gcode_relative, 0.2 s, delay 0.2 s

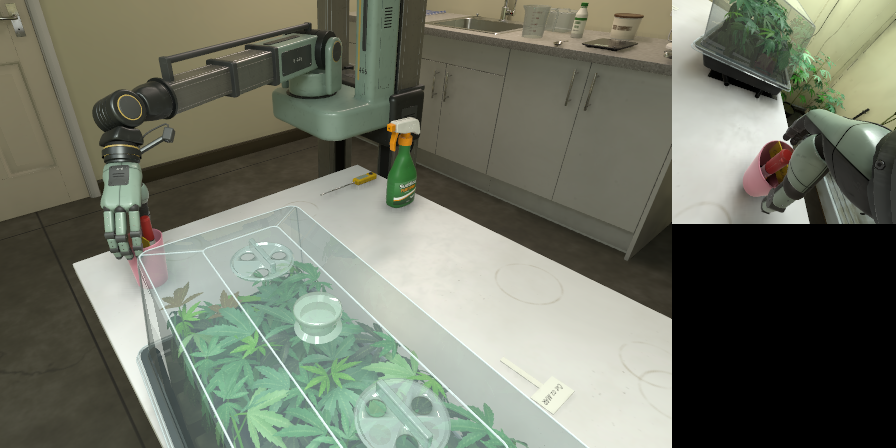R 736 392 105, 0 0 -100, 50 87 0, 88, tips 15 -4 124, 21 98 125, 4 99 125, -12 99 122. Camera 886 1164 566, -53 -66 -53, -78 63 0

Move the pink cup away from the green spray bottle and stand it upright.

G91 G1 X0.1 Y0.0 Z-0.7 A0.0 B0.0 C0.0 S87.6
